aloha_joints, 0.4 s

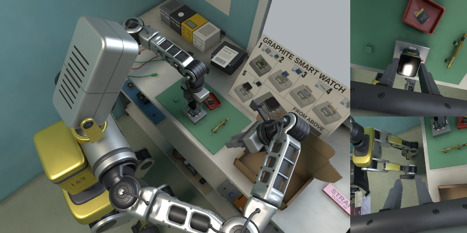R joints 104 56 -88 87 -44 106 122, 393 -232 249, -40 47 -79, 92 26 -30, 26. L joints 94 20 -96 96 -86 86 -96, 430 36 87, 0 0 -100, 17 -99 0, 40. Torso joints 303. Base. Camera 90 -458 1017, 22 45 -86, 85 -52 -5
[1.648, 0.357, -1.670, 1.668, -1.507, 1.495, -1.668, 0.36, 1.814, 0.980, -1.533, 1.510, -0.760, 1.856, 2.122, 0.24, 0.303, 0.000, 0.000, 0.000]

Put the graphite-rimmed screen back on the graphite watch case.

[1.647, 0.348, -1.680, 1.669, -1.507, 1.481, -1.658, 0.00, 1.815, 0.979, -1.532, 1.509, -0.759, 1.857, 2.124, 0.24, 0.302, 0.000, 0.000, 0.000]
